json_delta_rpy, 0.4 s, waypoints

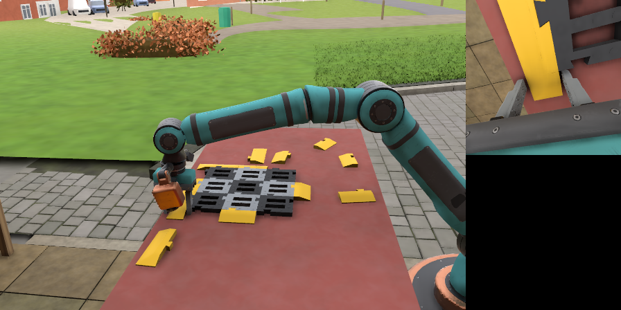R 948 275 814, 0 0 -100, -100 -10 0, 58. Base. Camera 468 1278 1407, 27 -89 -37, -96 -28 -4

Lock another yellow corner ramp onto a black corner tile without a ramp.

{"arm": {"position": {"x": -1.6, "y": 41.2, "z": 40.0}, "rotation": {"roll": 0.1, "pitch": -0.3, "yaw": 0.0}}}
